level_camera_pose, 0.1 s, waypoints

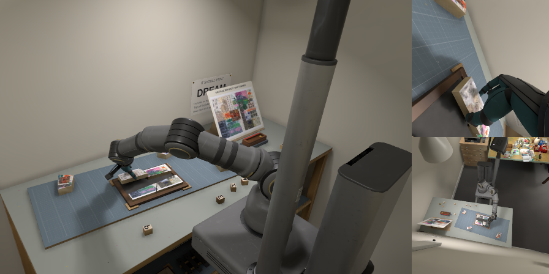R -240 680 957, 38 89 25, -56 0 83, 28, tips 12 10 105, 13 65 105, 5 37 54. Base. Camera 738, 3 46 89, 100 -7 0
R440670489538589525444500583028t500500500i500500500m500500500 B500500500

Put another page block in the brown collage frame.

R440671490537589525443500582013t500510499i501492499
